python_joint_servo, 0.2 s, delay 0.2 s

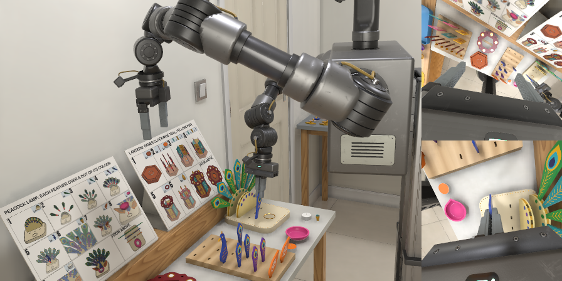R joints 82 51 -124 121 -44 -23 77, 382 -292 885, 7 17 -98, 95 -30 2, 4. L joints 120 7 -111 73 -84 34 152, 584 113 1245, 0 0 -100, 0 -100 0, 110. Torso joints 856. Base. Camera 100 1225 1571, 27 -92 -29, -96 -27 -6
right.servo_j([1.437, 0.892, -2.168, 2.107, -0.776, -0.395, 1.336])
right.gripper.move(0.004)
left.servo_j([2.099, 0.125, -1.937, 1.275, -1.457, 0.585, 2.656])
left.gripper.move(0.110)
torso.move(0.856)
base.move(0.000, 0.000, 0.000)

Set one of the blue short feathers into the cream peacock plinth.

right.servo_j([1.350, 1.264, -2.109, 1.917, -0.524, -0.030, 0.834])
right.gripper.move(0.000)
left.servo_j([2.098, 0.124, -1.938, 1.274, -1.457, 0.585, 2.655])
base.move(0.000, 0.000, -0.001)
